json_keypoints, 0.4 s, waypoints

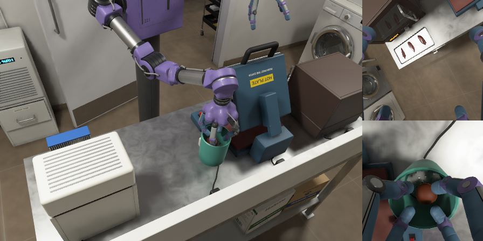R 759 -150 1024, 7 1 -100, -86 -50 -7, 49, tips 0 -34 178, 34 0 178, 0 34 178, -34 0 178. L 466 414 1262, 41 15 -90, 5 -99 -14, 195, tips 0 110 179, 110 0 179, 0 -110 179, -110 0 179. Camera 1226 -759 1881, -52 45 -72, 61 79 6
{"right": {"points": [750.2, -151.9, 1143.9, 788.6, -133.2, 1026.6, 729.2, -167.5, 1021.9], "thumb": [0.0, -34.4, 178.2], "index": [33.8, 0.0, 178.2], "middle": [-0.1, 34.0, 178.1], "ring": [-34.0, 0.2, 178.2]}, "left": {"points": [417.4, 396.0, 1369.8, 472.3, 307.4, 1246.7, 460.7, 520.3, 1276.7], "thumb": [0.0, 109.8, 178.8], "index": [109.9, 0.0, 178.8], "middle": [0.0, -109.9, 178.8], "ring": [-109.9, 0.0, 178.8]}}

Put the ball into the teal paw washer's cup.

{"right": {"points": [748.1, -152.2, 1162.6, 790.0, -132.0, 1045.9, 725.9, -168.9, 1040.1], "thumb": [0.0, -39.3, 178.7], "index": [39.3, 0.0, 178.5], "middle": [-0.1, 39.4, 178.3], "ring": [-39.5, 0.2, 178.4]}}
